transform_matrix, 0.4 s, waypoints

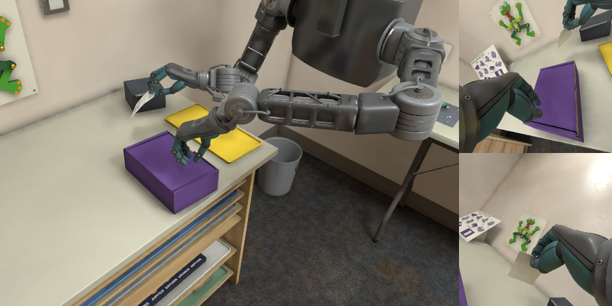R 546 -263 994, 63 -47 -62, 43 -46 78, 0, tips 15 43 123, 21 53 124, 4 55 124, -12 54 121. L 619 11 957, 3 -5 -100, -58 81 -6, 8, tips 15 -35 125, 21 -58 125, 4 -58 125, -12 -59 122. Base. Camera 1106 613 1577, -57 -55 -61, -73 67 8
right matrix: 0.653 0.427 0.626 0.546 0.753 -0.460 -0.471 -0.263 0.087 0.778 -0.622 0.994; gripper: 0.000; thumb: 0.015 0.043 0.123; index: 0.021 0.053 0.124; middle: 0.004 0.055 0.124; ring: -0.012 0.054 0.121
left matrix: -0.811 -0.584 0.032 0.619 -0.585 0.810 -0.051 0.011 0.004 -0.061 -0.998 0.957; gripper: 0.008; thumb: 0.015 -0.035 0.125; index: 0.021 -0.058 0.125; middle: 0.004 -0.058 0.125; ring: -0.012 -0.059 0.122
base: 0.000 0.000 0.000

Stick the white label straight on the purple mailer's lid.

right matrix: 0.321 0.576 0.752 0.577 0.943 -0.272 -0.194 -0.213 0.093 0.771 -0.630 1.000; thumb: 0.016 0.049 0.121; index: 0.020 0.049 0.123; middle: 0.004 0.054 0.123; ring: -0.012 0.053 0.120
left matrix: -0.811 -0.584 0.033 0.619 -0.585 0.810 -0.052 0.011 0.003 -0.061 -0.998 0.957; ring: -0.013 -0.059 0.122
